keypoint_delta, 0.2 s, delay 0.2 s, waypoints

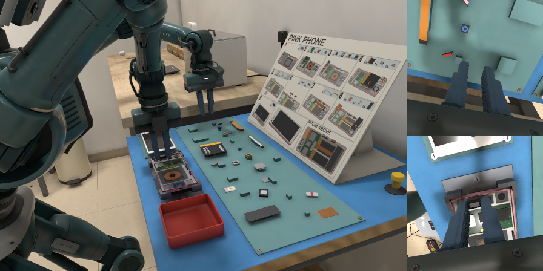R -133 343 691, 0 100 0, 95 0 31, 16. L -18 317 915, 2 100 0, -94 2 -33, 18. Base. Camera 376, -3 40 92, 100 9 0

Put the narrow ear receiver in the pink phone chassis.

R499500499493500499512499506 L500499499 B500500500
